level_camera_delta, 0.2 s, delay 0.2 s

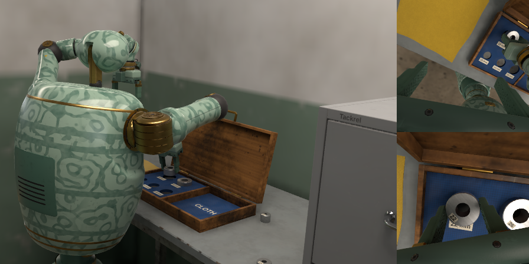R -85 568 1768, 13 96 24, 86 1 -50, 52. L -270 312 1819, 0 100 0, 81 0 -59, 110. Base. Camera 1474, 1 23 97, 100 -5 0

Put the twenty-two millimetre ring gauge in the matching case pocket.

R498509499500500500486 L500500500 B500500500
